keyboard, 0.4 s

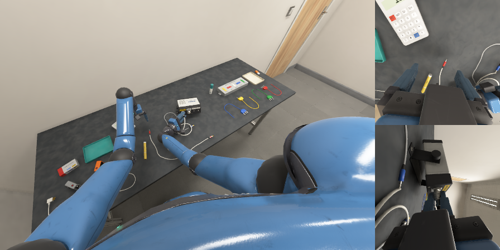R -30 691 575, 54 2 84, -28 -94 20, 17. L -314 648 481, 0 100 0, 90 0 43, 94. Camera 771, 0 82 58, 100 0 0

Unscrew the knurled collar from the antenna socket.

R> z11
